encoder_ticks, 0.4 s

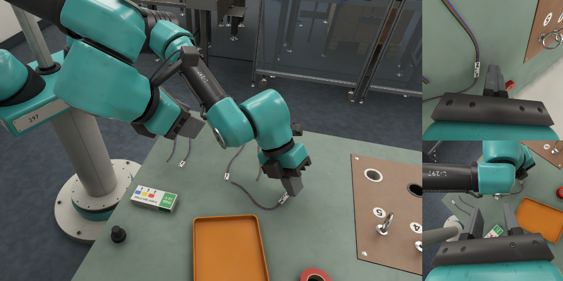R joints -11 49 61 26 58 102, 781 -64 1054, 17 69 -70, 97 -24 -1, 40. L joints -12 82 30 -34 42 -65, 960 80 861, 55 -2 -83, 83 -2 55, 0. Camera 1084 -345 1400, -47 54 -70, 76 65 -1
1924,2603,2743,2341,2706,3205,40,1909,2980,2385,1658,2530,1309,0

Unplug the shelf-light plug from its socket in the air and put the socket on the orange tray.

1924,2603,2743,2341,2706,3205,40,1911,2984,2398,1640,2509,1327,0
